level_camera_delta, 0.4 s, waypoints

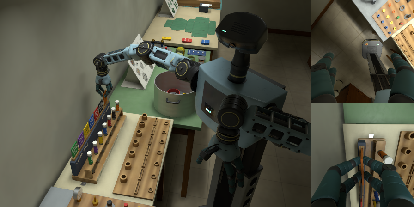R -278 982 1433, 1 100 0, 98 -1 -19, 0, tips 19 -7 129, 19 6 131, -19 8 130, -19 -5 131. L 202 663 578, 0 100 0, -59 0 81, 112, tips 19 66 131, 19 -66 131, -19 -66 131, -19 66 131. Base. Camera 1189, 1 59 81, 100 -2 0

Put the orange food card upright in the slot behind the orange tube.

R498503499499506501500t500530477i500455453m500455456r500544453 L499500500500500500500 B500500500
